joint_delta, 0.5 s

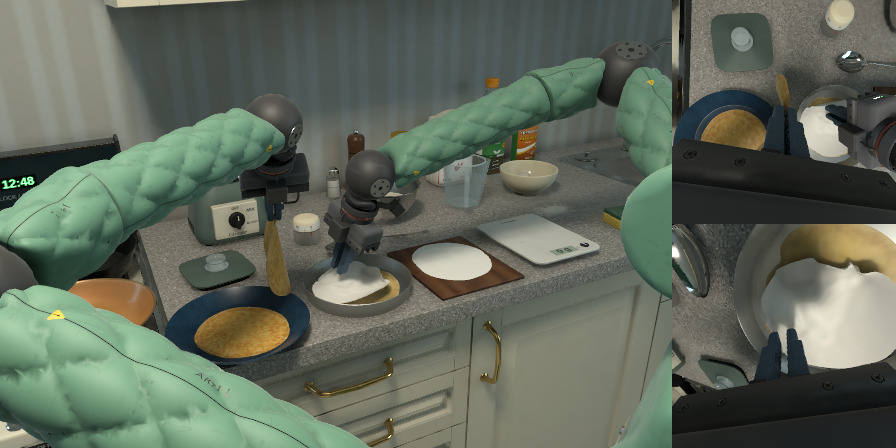R joints -50 142 57 116 -83 61 165, 744 -114 45, 35 7 -93, -94 6 -34, 9. L joints 119 35 -97 107 -85 70 45, 775 8 183, 44 -24 -87, -49 -87 0, 3. Torso joints 471. Base. Camera -18 564 561, 69 -61 -39, -67 -74 -4

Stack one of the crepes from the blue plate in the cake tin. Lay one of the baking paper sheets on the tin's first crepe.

R492517484500479503522504 L501500500500500500500502 B500500500
